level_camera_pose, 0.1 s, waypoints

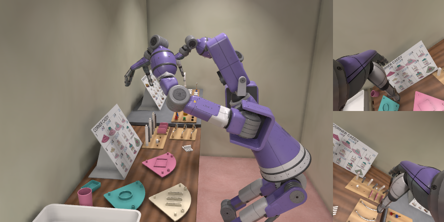R 39 358 1761, 0 100 0, -98 0 18, 96, tips 15 -12 123, 21 106 124, 4 106 125, -13 107 122. L -136 327 1401, 0 100 0, 98 0 -18, 96, tips 15 12 123, 21 -106 124, 4 -106 125, -13 -107 122. Base. Camera 1566, 0 32 95, 100 1 0
R510589690500600500402500518096t500500500i500500500m500500500r500500500 L466582600500600500598500482096t500500500i500500500m500500500r500500500 B500500500

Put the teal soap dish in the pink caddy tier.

B557470521
